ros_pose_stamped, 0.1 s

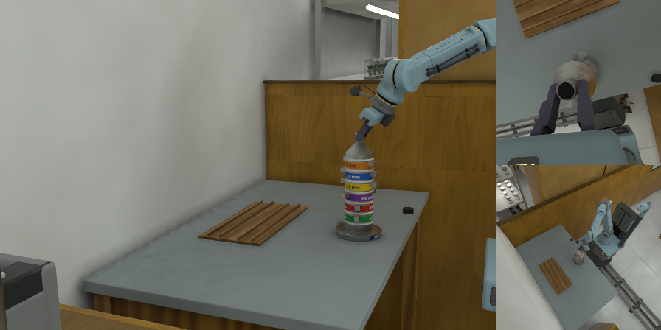R 510 29 283, 54 -7 -84, -12 -99 0, 24. Base. Camera 182 1540 505, 40 -90 -19, -91 -40 -2
pose: {position: {x: 0.5100, y: 0.0289, z: 0.2831}, orientation: {x: 0.957, y: -0.058, z: 0.282, w: 0.019}}
gripper: {position: 0.0243}
base: {forward: 0.0000, left: 0.0000, turn_left: 0.000}

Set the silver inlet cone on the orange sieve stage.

pose: {position: {x: 0.5100, y: 0.0289, z: 0.2831}, orientation: {x: 0.957, y: -0.058, z: 0.283, w: 0.019}}
gripper: {position: 0.0384}
base: {forward: 0.0000, left: 0.0001, turn_left: 0.000}
